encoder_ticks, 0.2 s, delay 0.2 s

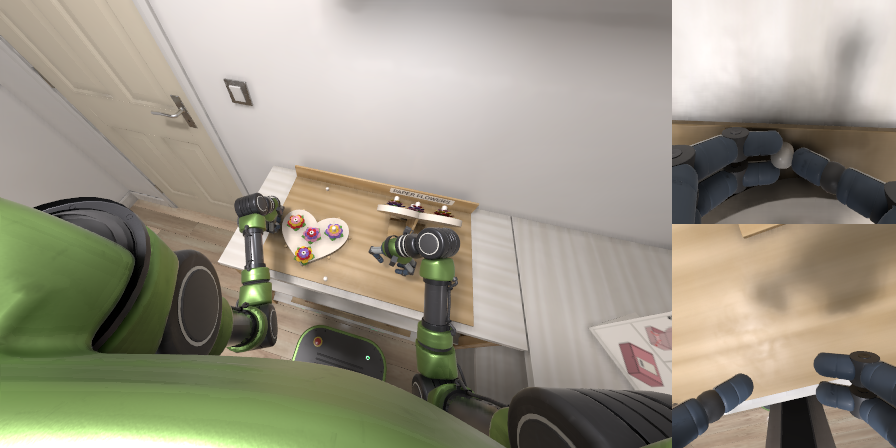R joints -14 -5 127 37 -101 128, 398 -73 111, 0 0 -100, -17 -99 0, 42, tips 0 -30 130, 12 29 131, -12 29 131. L joints 26 -1 105 19 -69 150, 487 379 10, 0 0 -100, 100 -5 0, 6, tips 0 13 129, 12 -10 131, -12 -10 131. Torso joints 621. Base. Camera 98 19 811, 49 14 -86, 28 -96 0
1885,1989,3495,2465,904,3506,42,0,-30,130,12,29,131,-12,29,131,2339,2036,3247,2264,1262,3758,6,0,13,129,12,-10,131,-12,-10,131,621,0,0,2048

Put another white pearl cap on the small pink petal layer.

1885,1988,3495,2465,904,3505,41,0,-30,130,12,28,131,-12,29,131,2332,2040,3296,2267,1211,3763,0,0,11,128,12,-7,130,-12,-8,130,621,0,0,2048
